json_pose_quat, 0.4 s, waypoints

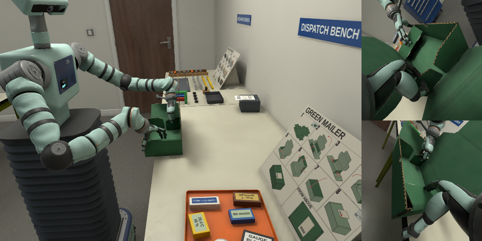R 440 -110 58, 5 6 -100, 68 73 8, 81, tips 13 -19 98, 18 95 100, 3 102 99. L 523 126 46, 14 -1 -99, 3 100 0, 0, tips 16 -34 89, 16 -46 90, 5 -38 52. Base. Camera 562 -1056 585, 0 91 -41, 100 -2 -5
{"right": {"position": [0.440, -0.110, 0.058], "rotation": [0.011, 0.365, 0.930, 0.036], "gripper": 0.081, "thumb": [0.013, -0.019, 0.098], "index": [0.018, 0.095, 0.100], "middle": [0.003, 0.102, 0.099]}, "left": {"position": [0.523, 0.126, 0.046], "rotation": [0.071, 0.016, 0.997, -0.002], "gripper": 0.000, "thumb": [0.016, -0.034, 0.089], "index": [0.016, -0.046, 0.090], "middle": [0.005, -0.038, 0.052]}, "base": [0.000, 0.000, 0.000]}

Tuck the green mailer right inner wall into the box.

{"right": {"position": [0.442, -0.112, 0.058], "rotation": [0.004, 0.341, 0.940, 0.034], "thumb": [0.013, -0.018, 0.099], "middle": [0.003, 0.098, 0.101]}, "left": {"position": [0.522, 0.126, 0.035], "rotation": [0.068, 0.011, 0.998, 0.000], "thumb": [0.018, -0.054, 0.076], "index": [0.020, -0.028, 0.077]}}
